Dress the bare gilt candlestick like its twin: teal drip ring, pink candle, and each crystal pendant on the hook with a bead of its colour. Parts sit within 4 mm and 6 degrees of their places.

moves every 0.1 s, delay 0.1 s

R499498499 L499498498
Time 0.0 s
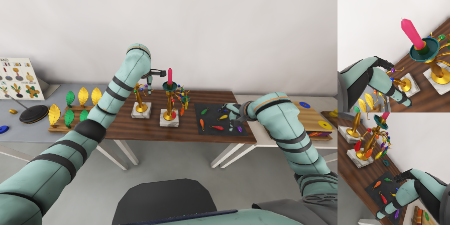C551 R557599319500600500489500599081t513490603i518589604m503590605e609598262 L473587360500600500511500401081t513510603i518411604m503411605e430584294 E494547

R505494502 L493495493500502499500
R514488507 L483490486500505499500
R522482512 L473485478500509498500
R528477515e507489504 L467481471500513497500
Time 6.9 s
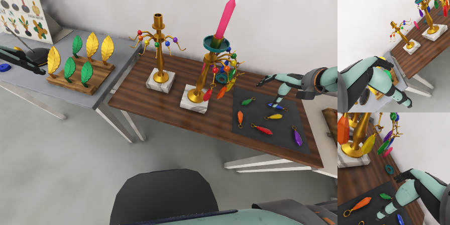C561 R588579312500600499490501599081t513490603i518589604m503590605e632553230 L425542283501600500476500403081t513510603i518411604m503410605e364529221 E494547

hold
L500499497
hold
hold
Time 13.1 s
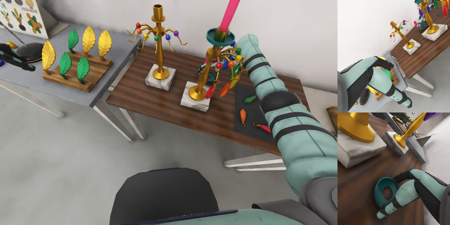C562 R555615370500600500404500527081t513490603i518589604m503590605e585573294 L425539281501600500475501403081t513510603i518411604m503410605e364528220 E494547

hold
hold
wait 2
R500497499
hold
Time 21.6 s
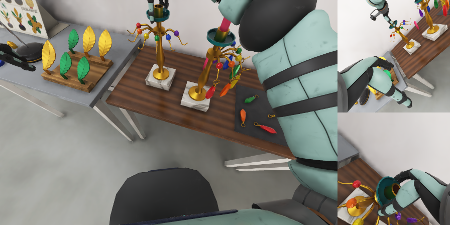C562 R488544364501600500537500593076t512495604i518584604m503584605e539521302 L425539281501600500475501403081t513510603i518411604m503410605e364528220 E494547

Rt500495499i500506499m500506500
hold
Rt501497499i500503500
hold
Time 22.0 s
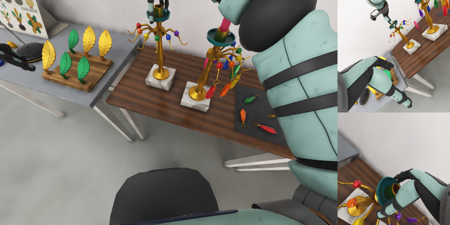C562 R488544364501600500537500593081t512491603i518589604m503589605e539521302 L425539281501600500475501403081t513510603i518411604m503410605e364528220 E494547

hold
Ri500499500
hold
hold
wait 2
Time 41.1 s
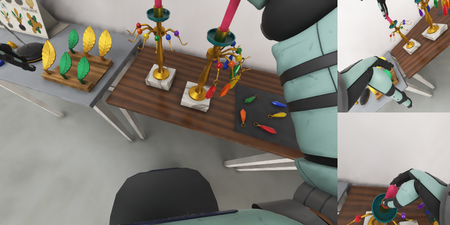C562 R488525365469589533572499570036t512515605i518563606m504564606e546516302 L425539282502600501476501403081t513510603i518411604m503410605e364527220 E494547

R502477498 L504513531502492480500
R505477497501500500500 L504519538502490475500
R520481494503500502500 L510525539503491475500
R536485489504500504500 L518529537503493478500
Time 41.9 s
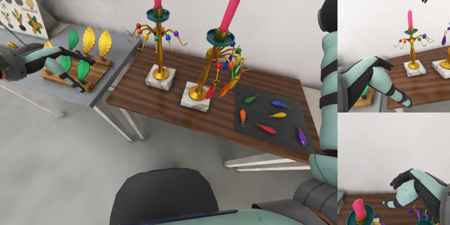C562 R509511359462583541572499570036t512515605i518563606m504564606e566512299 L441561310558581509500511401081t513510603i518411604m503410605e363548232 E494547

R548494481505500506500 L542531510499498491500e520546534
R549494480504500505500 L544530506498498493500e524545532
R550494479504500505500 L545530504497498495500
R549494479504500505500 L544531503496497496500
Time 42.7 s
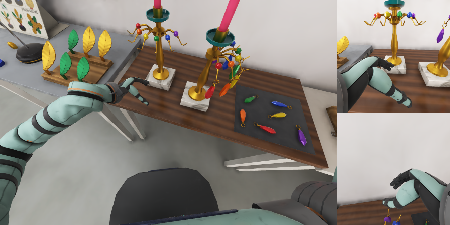C562 R551507342450569552572499570036t512515605i518563606m504564606e609519277 L478590317570571508512500401081t513510603i518411604m503410605e386584257 E494547

R543492473 L539533505496488500500
R542492471498500499500 L540532505498486501500
R539491469497500498500 L543528505501485500500
R537490467496500496500 L544523504504485499500e556524498
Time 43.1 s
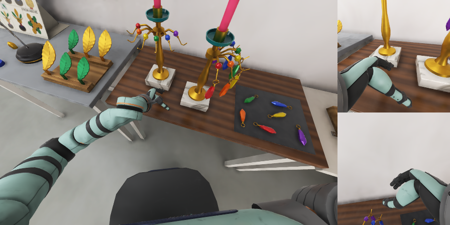C562 R570504330451570552572499570036t512515605i518563606m504564606e621518256 L497605320567572517530495405081t513510603i518411604m503410605e407599262 E494547

R533489464494500494500 L538518504505487498500e546515497
R528489463492500493500 L529513506505491498500e534508498
R522490468492500493500 L515507504504495498500e518504499
R515492475493500494500
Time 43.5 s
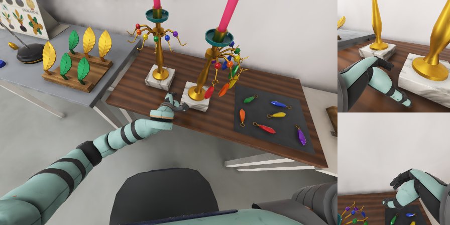C562 R585500315457578545572499570036t512515605i518563606m504564606e623514235 L512613324565569533546500411081t513510603i518411604m503410605e428607262 E494547

R507495486
hold
hold
hold
hold
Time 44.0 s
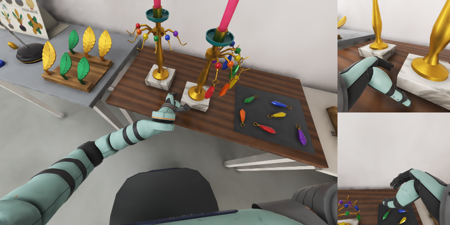C562 R588499310460582541572500570036t512515605i518563606m504564606e623513231 L512613324565568534546501411081t513510603i518411604m503410605e429607261 E494547

hold
R497498498 L498499500
R497498499
R498498499 L499498500
hold
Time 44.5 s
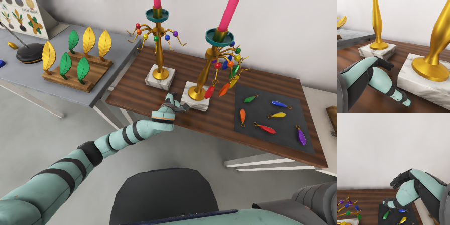C562 R588499310460582541572500570036t512515605i518563606m504564606e623513232 L512613324565568534546501411081t513510603i518411604m503410605e428607261 E494547

hold
L505500501
L511502504499500500500
L513502505
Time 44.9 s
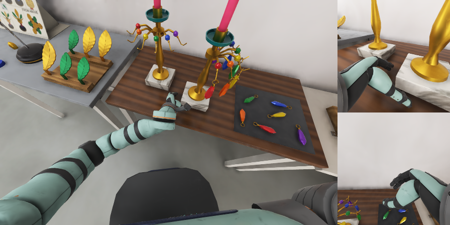C562 R588499310460582541572500570036t512515605i518563606m504564606e623513232 L514614325565568534546500411081t513510603i518411604m503410605e430607262 E494547

L511501504
L508499503
L505498502
L504498501
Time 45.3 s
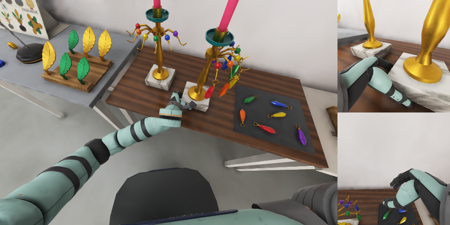C562 R588499310460582541572500570036t512515605i518563606m504564606e623513232 L518615327565569534546500411081t513510603i518411604m503410605e434606263 E494547

L504498501
L504498501e504496505
L503497502
L502496502
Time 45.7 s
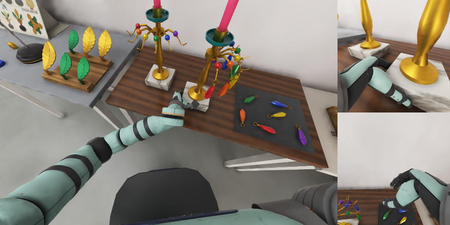C562 R588499310460582541572500570036t512515605i518563606m504564606e623513232 L521615328565568534546500411081t512511603i518411604m503410605e436605265 E494547

L503496501
L504497501
L505497502t504498501
L506497502
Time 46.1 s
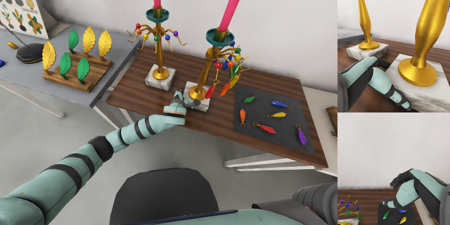C562 R588499310460582541572500570036t512515605i518563606m504564606e623513232 L522614329565569534546500411081t509512602i517410604m503410605e438604266 E494547

L507497502t507497502
L508498503t508496502i503502501
L508498503t509495502i503503501
L509498503t511493503i504504502
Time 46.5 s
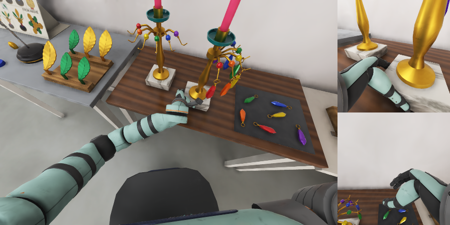C562 R588499310460582541572500570036t512515605i518563606m504564606e624513232 L524614330564569534546500411081t507514601i515408603m503410605e440604267 E494547

L510498503t512493503i504505502
L511498503t514491504i504506503
L511498504t516490504i505508503
L512498504t517489504
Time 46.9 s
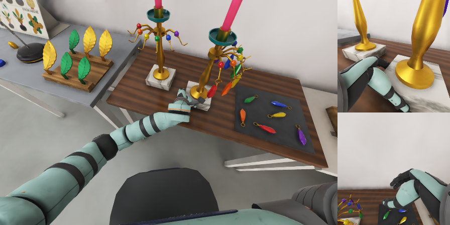C562 R588499310460582541572500570036t512515605i518563606m504564606e624513232 L526614331564569534546500411081t506516601i515407602m503410605e443603267 E494547

R502500500499500500500 L513499504t519487505i505509504
L514499504t520485505i506509504e510493506
R503500500500500500500 L515498504t521484506i506510504e510493507
L516498505t523482506e512494505
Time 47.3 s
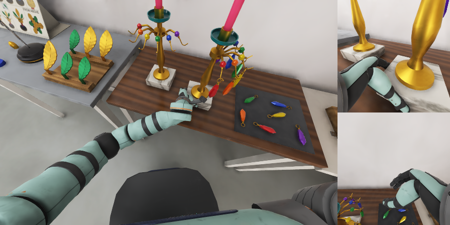C562 R588499310461583541572500570036t512515605i518563606m504564606e625513233 L528614332564569534546500411081t506517600i514407603m503410605e444602269 E494547

L517498505t524481506i507512504e513494504
L518499505t524479506e513493505
L518499506t527478506i507514505
L518498506t528477505i508515505
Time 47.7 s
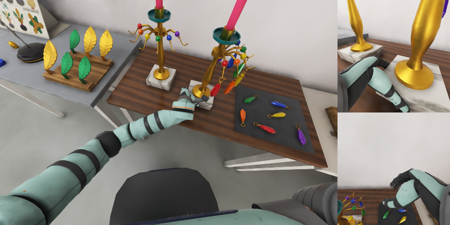C562 R588498310461583541572499570036t512515605i518563606m504564606e625513233 L530614333565569534546500411081t505516600i514406602m503409605e446601270 E494547

L518498506t528476505i508516505
L519498506t529474505i508517505m501502500
L519498506t530473505i508518506
L519498506500499499500t531473504i508519506
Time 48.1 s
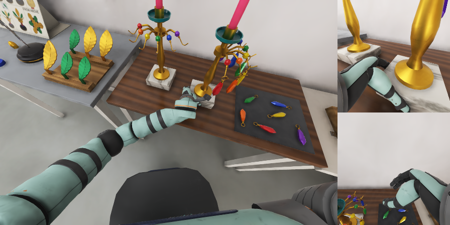C562 R588498310461583541572500570036t512515605i518563606m504564606e625513233 L532614334564569533546500411081t506516600i514406602m503409605e448600271 E494547

L519498506t532472504i509520506m501502501
L519498506t533471504i509521506e514490507
L519497505t534470503i509522506e512488509
L519497505i509523506e512487509
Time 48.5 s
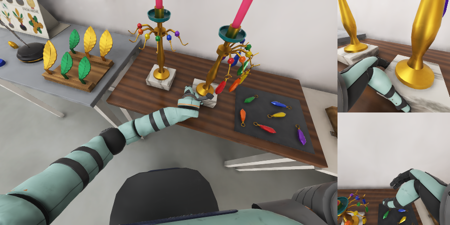C562 R588498310461583541572499570036t512515605i518563606m504564606e625513233 L535614336564569534546500411081t509516600i516407602m504410605e451598272 E494547

L518496505t532469503i508524506m500502500e512487508
L517495505i507525506e512487508
L516495504m499500500e511487508
L516495504t528469503i505526506e511487508
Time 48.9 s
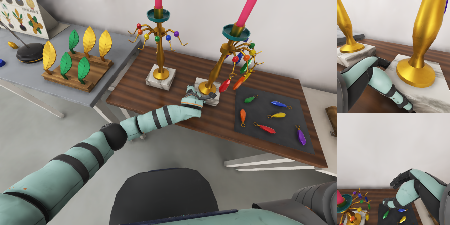C562 R588499310461583541572500570036t512515605i518563606m504564606e624513233 L537614337564569534547501411081t512516601i519407603m504412605e452594274 E494547

L515494504i505527506m500499500e511487507
L516494504t527469503i505528506m500499500e512487507
L516494503e512487507
L516494503t526468503i504528506e511487506
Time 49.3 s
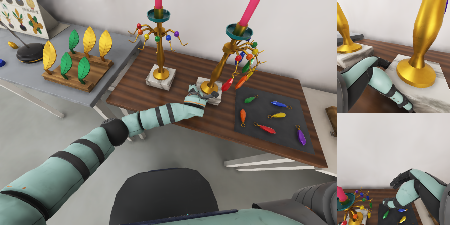C562 R588499310461583541572500570036t512515605i518563606m504564606e624513232 L540614338564569534547501412081t513516601i519408603m503411605e454590277 E494547

L515494504t526469503i504529506e511487506
L515494503e512487506
L515494503t525468504i504530506e511487506
L515494503e512486505
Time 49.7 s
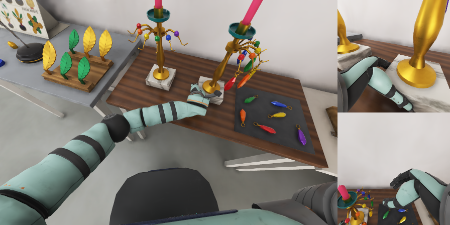C562 R588499310461583541572500570036t512515605i518563606m504564606e624513232 L542614339564569535547501412081t513516601i519409603m503410605e456587279 E494547

L515494503t524468504e512486505
L515494503i503530505e512486505
L515494503t524468504i503531505e513487504
L515494503e513487503
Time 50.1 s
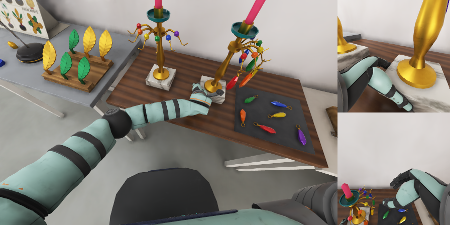C562 R588499310461583541572500570036t512515605i518563606m504564606e624513232 L545614341564569535547501412081t512517601i518409604m503410605e458583281 E494547

L515494503t524468504e513488503
L515494503e514491500
L515494503i504531505e515495497
L515494502e515495497
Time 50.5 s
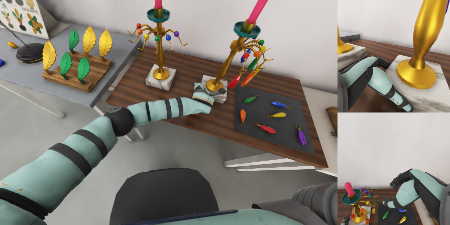C562 R588499310461583541572500570036t512515605i518563606m504564606e624513232 L547614342564569535547501412081t511517601i518409604m503410605e460580282 E494547

L514494502t524468504e513494499
L509494500
L503493496i504532505
L495491493
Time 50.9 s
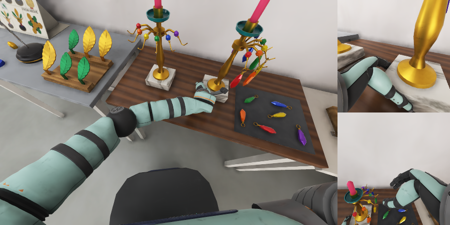C562 R588499310461583541572500570036t512515605i518563606m504564606e624513232 L548614342564569535547501412081t513516601i519410604m503410605e462579281 E494547

L488490490t520470504
L486491488
L486493490t509478502i499520502
L491496494t504486501i498512501
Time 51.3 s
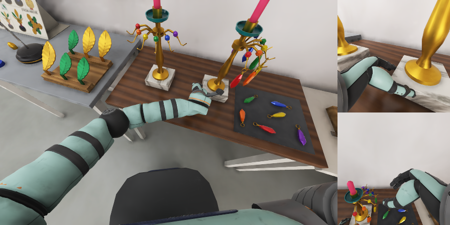C562 R588499310461582541572500570036t512515605i518563606m504564606e623513232 L542611339564568534547500412068t529500605i522428608m503410605e455583282 E494547

Lt501493500i498505500
Lt495499501i499497500
Lt494503500i499492499
Lt492505500i502488499
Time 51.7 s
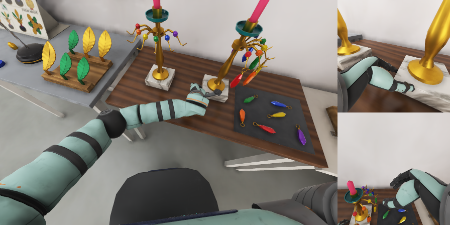C562 R588499310461582541572500570036t512515605i518563606m504564606e623513232 L541611338565568534547500412061t530495606i520433609m503410605e452584281 E494547

Lt491507499i499483497
Lt488512498i498483496
Lt490511498i497488497
Lt493509498i498493498
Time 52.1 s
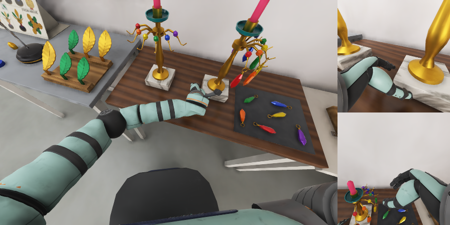C562 R588499310461583541572500570036t512515605i518563606m504564606e623513232 L541611338565568534547500412075t520502605i520418606m503410605e452584281 E494547

hold
hold
Le501494504
Le499482511
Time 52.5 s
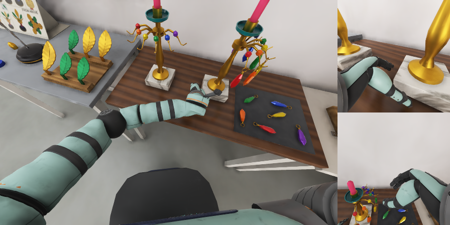C562 R588499310461582541572500570036t512515605i518563606m504564606e623513232 L541611338565568534547500412081t513511603i518412604m503410605e452584281 E494547

Le499472515
Le501466516
Le504466514
L498488498e502472510
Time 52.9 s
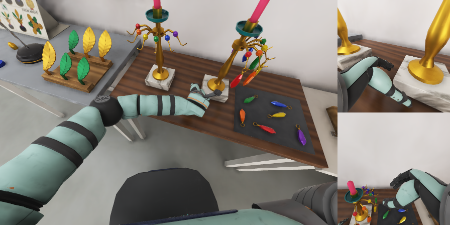C562 R588499310461582541572500570036t512515605i518563606m504564606e623513232 L541611338565568534547500412081t513511603i518412604m503410605e451573287 E494547

L498474497e498479508
L499461496e497481507
L501451496e499478506
L502445496e501474505
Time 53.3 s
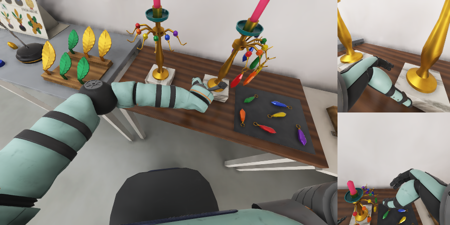C562 R588499310461582541572500570036t512515605i518563606m504564606e623513232 L541599337565568534547500412081t513511603i518412604m503410605e450563291 E494547

L502444497e502472505
L503445497e504472504
L503445498e505472502
L502444499e506471501
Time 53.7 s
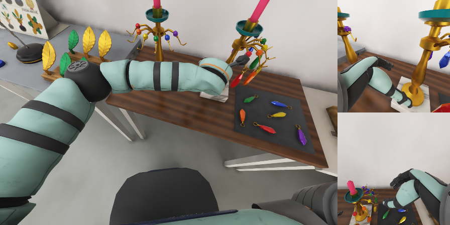C562 R588499310461582541572500570036t512515605i518563606m504564606e623513232 L542575336565568534547500412081t513511603i518412604m503410605e451550293 E494547

L501444498e506470500
L501445498
L501444499
L500444499
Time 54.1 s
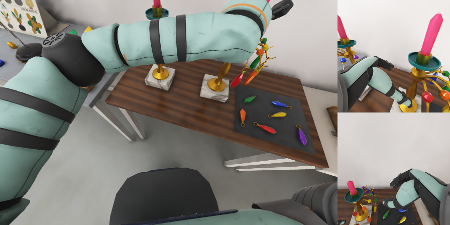C562 R588499310461582541572500570036t512515605i518563606m504564606e623513232 L543550336565569534547500412081t513511603i518412604m503410605e453536293 E494547

L500444500
L499445500
L498445500
L496445502
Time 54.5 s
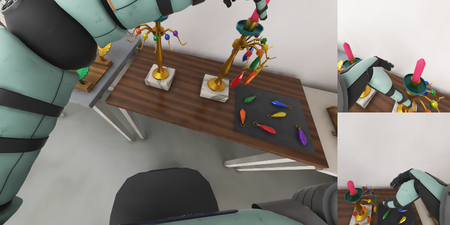C562 R588499310461582541572500570036t512515605i518563606m504564606e623513232 L543526336565569533547499411081t513511603i518412604m503410605e456523290 E494547

L495445502
L495450502
L495459502e508475486
L495473500e504481490
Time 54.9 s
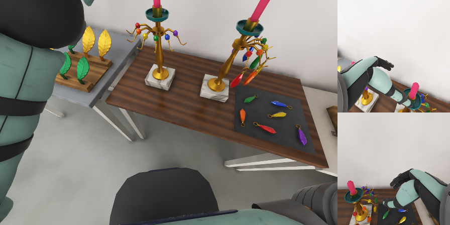C562 R588499310461582541572500570036t512515605i518563606m504564606e623513232 L542505337564569533546499411081t513511603i518412604m503410605e461511285 E494547

L496488499e501492496
hold
hold
hold
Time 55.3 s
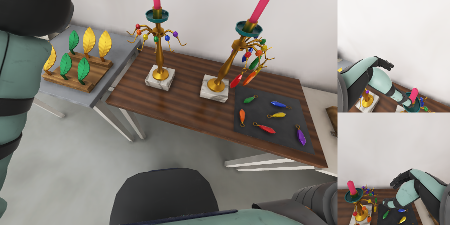C562 R588499310461582541572500570036t512515605i518563606m504564606e623513232 L541499338565569534547500412081t513511603i518412604m503410605e461506282 E494547

hold
hold
L499498497
hold
hold
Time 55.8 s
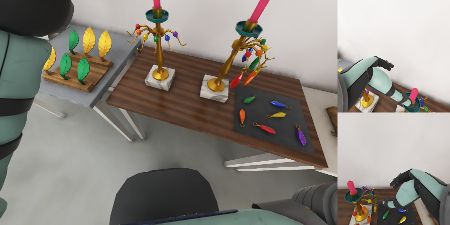C562 R588499310461582541572500570036t512515605i518563606m504564606e623513232 L541499338565568534547500412081t513511603i518412604m503410605e461506282 E494547

hold
Le498494497
Le497486494
Le495480490
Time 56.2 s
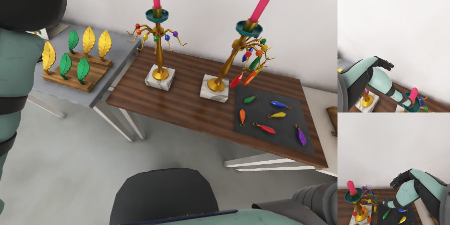C562 R588499310461582541572500570036t512515605i518563606m504564606e623513232 L541499338565568534547500412081t513511603i518412604m503410605e461505282 E494547

Le495479488
Le497480487
Le499481486
hold
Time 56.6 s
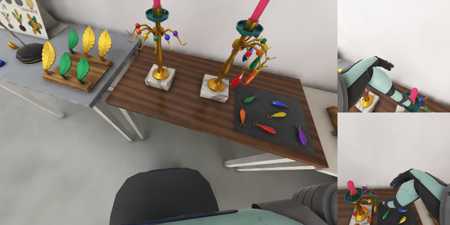C562 R588499310461582541572500570036t512515605i518563606m504564606e623513232 L541499338565568534547500412081t513511603i518412604m503410605e458495276 E494547

hold
hold
hold
B501494492
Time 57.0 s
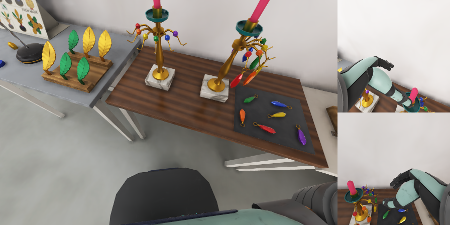C562 R588499310461582541572500570036t512515605i518563606m504564606e623513232 L541499338565568534547500412081t513511603i518412604m503410605e458492274 E494547

B502484478
B503473463
B504462449
B504455439
